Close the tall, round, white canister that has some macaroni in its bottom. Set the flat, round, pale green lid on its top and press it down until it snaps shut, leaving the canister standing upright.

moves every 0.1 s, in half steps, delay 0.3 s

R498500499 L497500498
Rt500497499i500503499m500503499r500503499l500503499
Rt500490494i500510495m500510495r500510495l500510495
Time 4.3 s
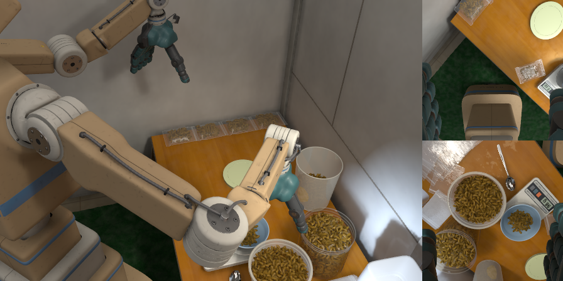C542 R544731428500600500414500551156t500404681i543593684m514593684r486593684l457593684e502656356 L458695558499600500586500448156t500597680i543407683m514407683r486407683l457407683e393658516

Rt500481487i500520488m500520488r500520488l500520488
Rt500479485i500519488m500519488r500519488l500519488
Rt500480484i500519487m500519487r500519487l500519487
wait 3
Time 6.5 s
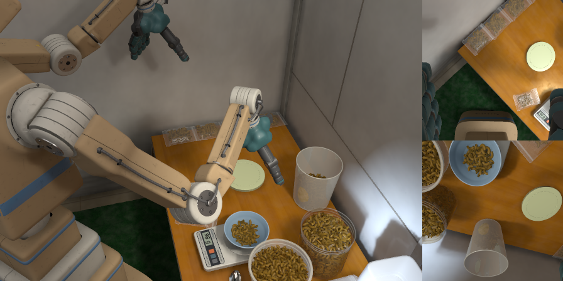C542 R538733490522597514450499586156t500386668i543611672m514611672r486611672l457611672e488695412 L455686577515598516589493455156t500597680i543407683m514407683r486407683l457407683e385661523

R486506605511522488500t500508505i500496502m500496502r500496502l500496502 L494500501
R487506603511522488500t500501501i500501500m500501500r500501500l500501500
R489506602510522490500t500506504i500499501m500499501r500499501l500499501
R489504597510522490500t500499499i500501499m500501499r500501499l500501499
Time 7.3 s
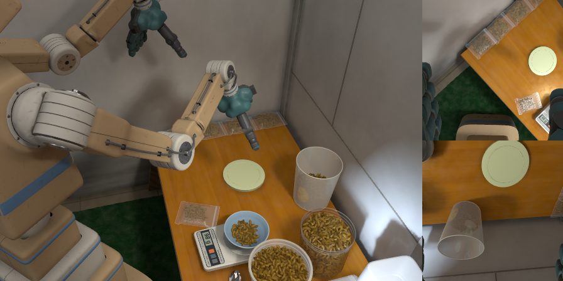C542 R533735536539591515483491598156t500391672i543607674m514607674r486607674l457607674e471688453 L454685579516597518589494455156t500597680i543407683m514407683r486407683l457407683e385661523

R501504506
hold
R501502496502500501500
hold
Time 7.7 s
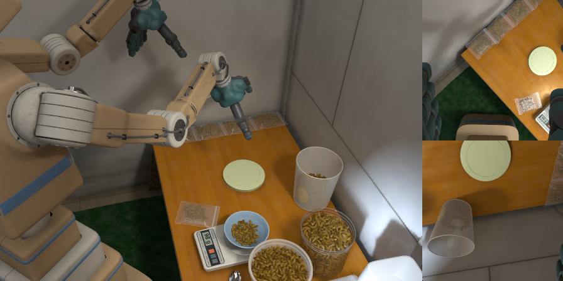C542 R532735547544588516490487599156t500389671i543608674m514608674r486608674l457608674e469683460 L454686579516597518589493455156t500597680i543407683m514407683r486407683l457407683e385661523

hold
hold
hold
R499500494 L498500496
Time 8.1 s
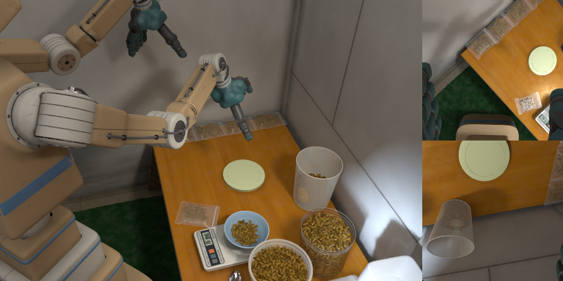C542 R532736546543589516490487599156t500388670i543608674m514608674r486608674l457608674e469683459 L454685579516597518589493455156t500597680i543407683m514407683r486407683l457407683e385661523

L496500495
hold
L497502498
hold
hold
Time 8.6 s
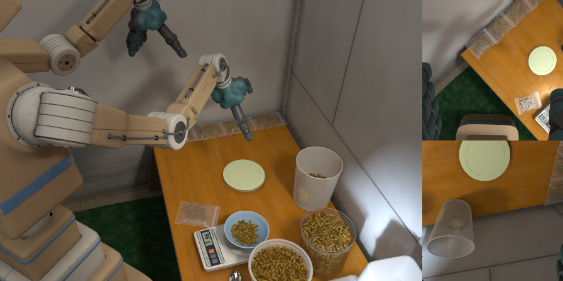C542 R532736546543589516490487599156t500388670i543608674m514608674r486608674l457608674e470683459 L454685578516597518589493455156t500597680i543407683m514407683r486407683l457407683e385662523

R497502498 L498502499
R497508498e502502507 L498510499e502502504
R497518498e502512507 L497520498e502514504
R500528497e502524507 L497530498e502524507
R500536497e504532508 L498534499e502530507
R497544498e502538507 L498542499e502538507
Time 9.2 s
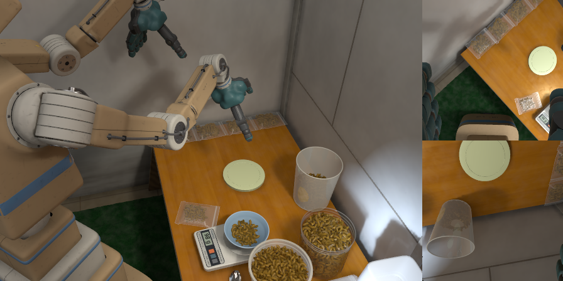C542 R532737546543589516490487599156t500388670i543608674m514608674r486608674l457608674e469686459 L454687578516597518589493455156t500597680i543407683m514407683r486407683l457407683e385664523

R497550498e502540507 L497550500e502542504
R498548499e502538507 L497550498e502542504
R498542499e504536508 L497542498e502538507
R498536499e504536508 L497538498e504536508
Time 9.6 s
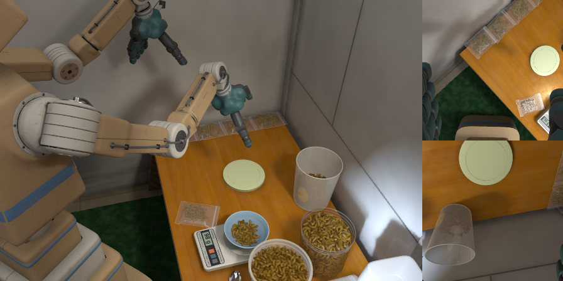C542 R532746546543589516490487599156t500388670i543608674m514608674r486608674l457608674e470695458 L454696578516597518589493455156t500597680i543407683m514407683r486407683l457407683e385674523

R500534497e504538508 L498538499e504534508
R498540496e504538508 L498540499e504536508
R498540499e504536508 L498538499e504536508
R498538499e504536508 L498538499e506536509
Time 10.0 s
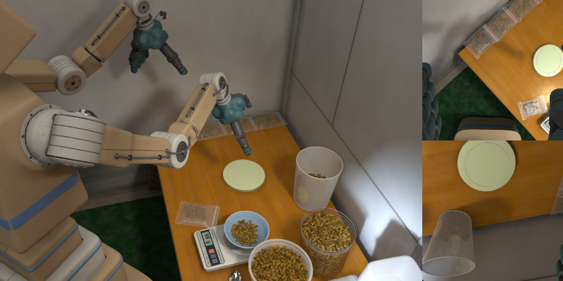C542 R532755546543589516490487599156t500388670i543608674m514608674r486608674l457608674e470705458 L454705578516597518589493455156t500597680i543407683m514407683r486407683l457407683e385684524

R498536499498500499500e506538509 L498538499e506536509
R497538498e506540509 L497538498e504538511
R498538499500500500500e505542506 L497538498e504538511
R498540499e506542505 L498542499499500502500e506540509
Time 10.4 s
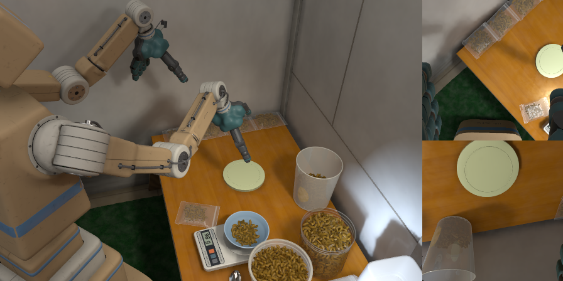C542 R532764545543589516490487599156t500388670i543608674m514608674r486608674l457608674e470715458 L454714578516597518589493455156t500597680i543407683m514407683r486407683l457407683e386694524

R498540499e505544506 L498550499e504542511
R498542499e505544506 L498562499496500502500e504546508
R498540499e505542506 L498564499e501546508
R498538499e505542506 L498562499496500502500e502546507
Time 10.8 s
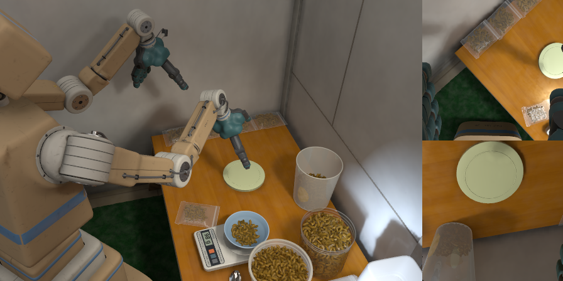C542 R532773545543589516490487599156t500388670i543608674m514608674r486608674l457608674e471725458 L454723578515597517589494455156t500597680i543407683m514407683r486407683l457407683e387704525

R498538499e507542508 L498564499496500502500e502546507
R498542499e505544506 L498570499496500502500e502548507
R498538499e507542508 L498566499496500502500e502548507
R498536499e507542508 L497564498496500502500e504548508
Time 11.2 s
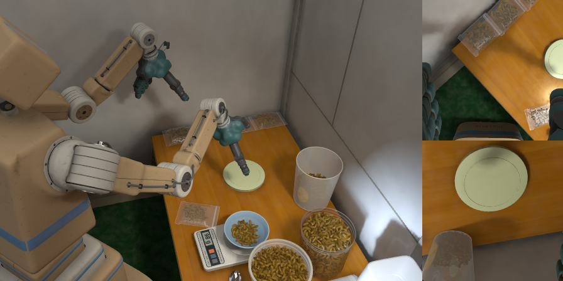C542 R532781545543589516490487599156t500388670i543608674m514608674r486608674l457608674e472736458 L454736578514598514589494456156t500597680i543407683m514407683r486407683l457407683e387715526

R498538499e507544508 L497568498496500502500e502548507
R498540499e508544506 L497572498495500504500e502550507
R500540500e508544506 L497574498495500504500e502550507
R500538500e508544506 L497570498496500502500e502550507
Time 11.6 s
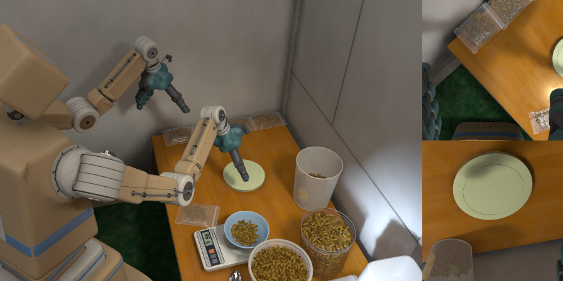C542 R532790545543589516490487599156t500388670i543608674m514608674r486608674l457608674e473747459 L454751578512599511589494456156t500597680i543407683m514407683r486407683l457407683e387727527

R498538499e508544506 L498570496496500502500e502552507
R498534499e508546506 L498566496496500502500e504550508
R500526500e510544507 L498554496496500502500e504546511
R500516500e510532507 L497536498e504532511
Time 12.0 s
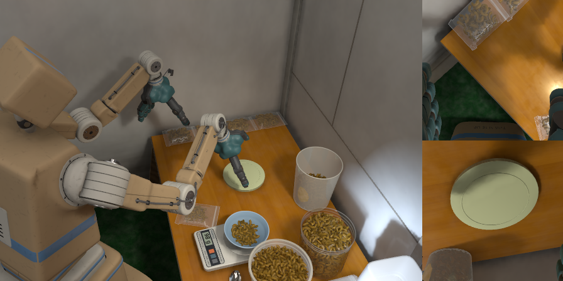C542 R532799545543589516490487599156t500388670i543608674m514608674r486608674l457608674e474758459 L453767578510599508590494456156t500597680i543407683m514407683r486407683l457407683e388740527

Re505514506 L498520499e502514507
R500498500501500498500 L498506499500500500500
hold
L498504499
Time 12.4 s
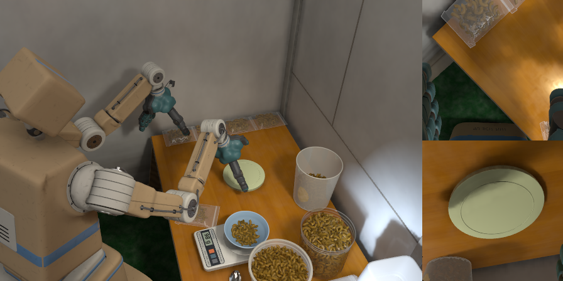C542 R532804545543589516490487599156t500388670i543608674m514608674r486608674l457608674e475766459 L453777578509599505590495456156t500597680i543407683m514407683r486407683l457407683e388748528

hold
hold
R507526510
R517550520t500505503i500498501m500498501r500498501l500498501
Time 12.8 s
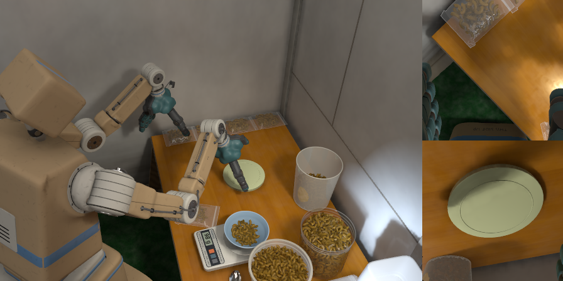C542 R532803546544588517490487599156t500388670i543608674m514608674r486608674l457608674e475766459 L453777578508600505590495456156t500597680i543407683m514407683r486407683l457407683e388748528

R521558518t500502502i500498502m500498502r500498502l500498502
R520552513t500503502i500498501m500498501r500498501l500498501
R518540509t500513507i500494503m500494503r500494503l500494503
R512530504t500502501i500499501m500499501r500499501l500499501
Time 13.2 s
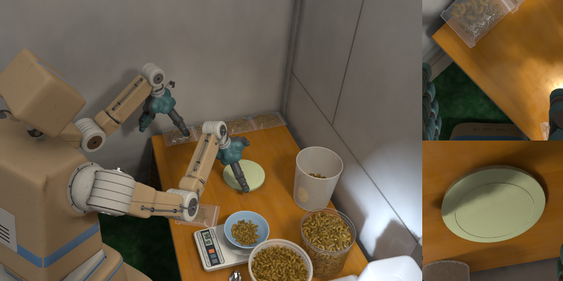C542 R535810549544589516490487599156t500390671i543608674m514608674r486608674l457608674e476764462 L453777578508600505590495456156t500597680i543407683m514407683r486407683l457407683e388748528

R504516501t500510505i500496502m500496502r500496502l500496502
R500506500t500518508i500493503m500493503r500493503l500493503
Rt500521509i500492504m500492504r500492504l500492504
Rt500517508
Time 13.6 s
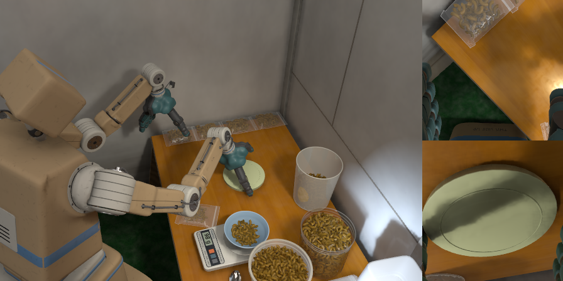C542 R538817550544588516490487599156t500395674i543604676m514604676r486604676l457604676e476762464 L453777578509599505590495456156t500597680i543407683m514407683r486407683l457407683e388748528

Rt500492497i500504499m500504499r500504499l500504499
Rt500487494i500507497m500506497r500506497l500506497
Rt500487493i500508497
Rt500494496i500502499m500502499r500502499l500502499
